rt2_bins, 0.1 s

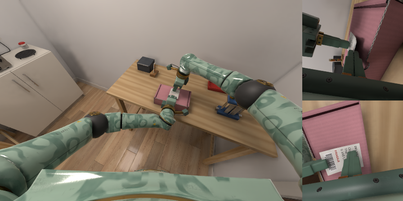R 602 -134 904, 5 15 -99, 95 -30 0, 0. L 534 -115 902, 91 -28 -31, -30 10 -95, 0. Base. Head 2 53. Camera 126 3 1409, 60 2 -80, 4 -100 0

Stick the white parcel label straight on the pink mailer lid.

0 128 128 126 128 128 128 255 128 128 128 128 128 128 255 128 128 128 128 128
